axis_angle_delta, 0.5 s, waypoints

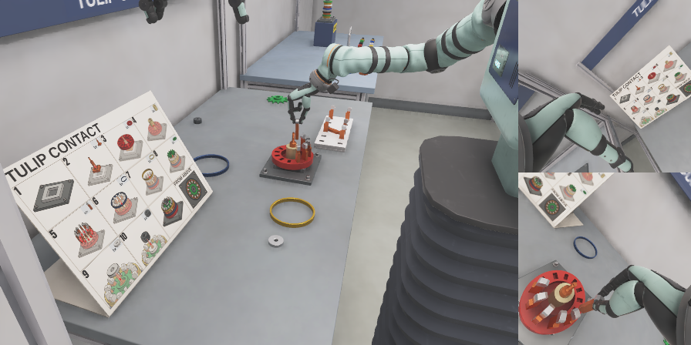R 462 -322 134, 0 0 -100, 100 2 0, 0, tips 13 32 105, 15 48 106, 5 37 54. L 466 277 501, 0 0 -100, -99 -14 0, 81, tips 13 10 103, 18 -89 104, 3 -89 105. Base. Camera 266 685 563, 25 -82 -51, -95 -30 1

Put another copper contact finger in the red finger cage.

right position: 0.1 0.1 -1.0; rotation: -0.27 -0.31 -0.91 4.3; thumb: 0.3 1.0 -0.3; index: 0.1 -1.1 -0.4; middle: 0.0 0.1 -0.1
left position: 0.1 0.0 0.0
base: 0.0 0.0 0.0
